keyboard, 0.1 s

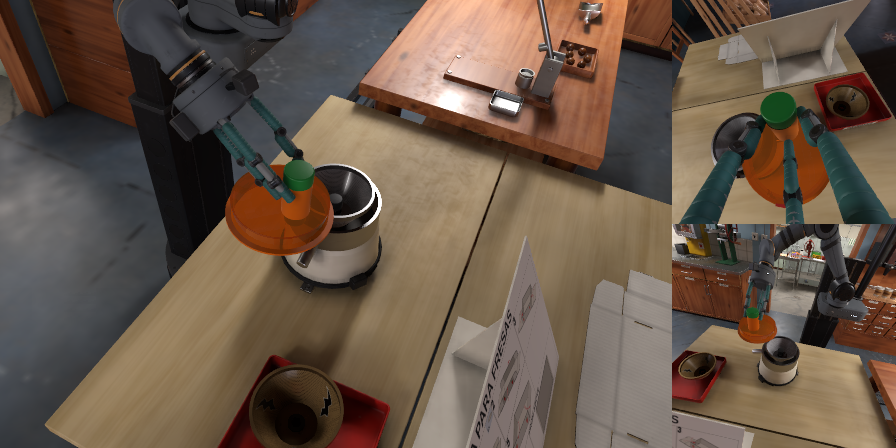R -37 541 569, 65 70 -29, -3 -36 -93, 53. Camera 835, 5 74 67, 100 -7 0

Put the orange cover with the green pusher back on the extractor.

> d16 r3 w18 q3 x9
